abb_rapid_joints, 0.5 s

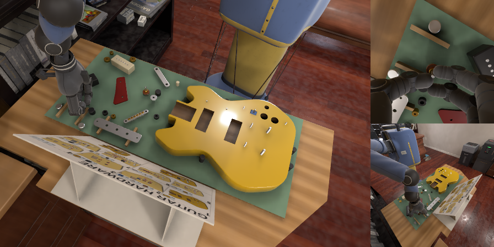R joints 117 26 -130 79 -68 28 -75, 917 -259 33, 0 0 -100, -82 -58 0, 0, tips 0 -10 158, 15 11 160, -15 3 157. Torso joints 549. Base. Camera 1154 244 716, -47 -24 -85, -56 82 8
MoveAbsJ [117.1,26.3,-129.8,79.3,-67.9,28.1,-75.3], vmax, fine, tool0;
g_MoveTo 0.0;
Set_thumb [0.0,-10.0,158.3];
Set_index [15.2,10.8,160.2];
Set_middle [-15.2,3.1,156.6];
Set_torso [549.2];
Set_base [0.0,0.0,0.0];

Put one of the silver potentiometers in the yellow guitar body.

MoveAbsJ [118.3,26.1,-129.6,79.0,-69.1,29.1,-75.8], vmax, fine, tool0;
Set_thumb [0.0,-1.5,152.1];
Set_index [15.2,0.5,155.0];
Set_middle [-15.2,0.0,155.5];
